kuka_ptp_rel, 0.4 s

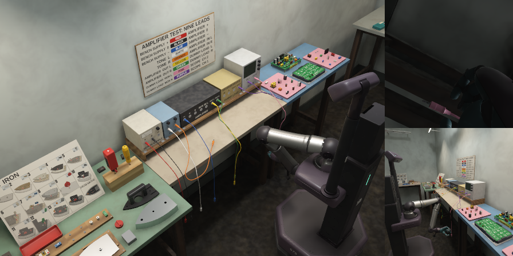R joints -20 95 -17 115 -147 96 129, 460 -120 448, 57 -79 -22, 81 58 0, 18, tips 17 24 106, 17 70 107, 7 44 74, -10 40 66, -21 39 59. Torso joints 414. Base. Camera -496 1310 2113, 60 -46 -65, -65 -76 -6

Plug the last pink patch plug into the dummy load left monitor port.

PTP_REL {A1 -0.54, A2 1.04, A3 -1.65, A4 -1.86, A5 0.13, A6 -1.89, A7 1.05}
GRIP(13.3)
SET_thumb({thumb_x 0.0, thumb_y 3.3, thumb_z -1.2})
SET_index({index_x 0.4, index_y -2.5, index_z -0.4})
